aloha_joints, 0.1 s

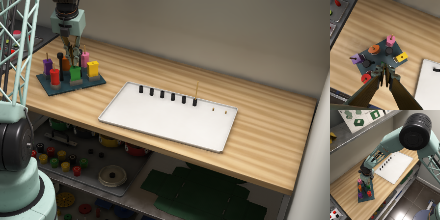R joints -20 37 106 -2 25 7, 794 277 985, 19 6 -98, 26 -97 0, 4. Torso joints 151. Base. Camera -692 -731 1987, 76 29 -57, 40 -91 7
[-0.354, 0.652, 1.856, -0.037, 0.432, 0.123, 0.02, 0.151, 0.000, 0.000, 0.000]

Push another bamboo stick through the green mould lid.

[-0.354, 0.652, 1.856, -0.036, 0.433, 0.123, 0.11, 0.151, 0.000, 0.000, 0.000]
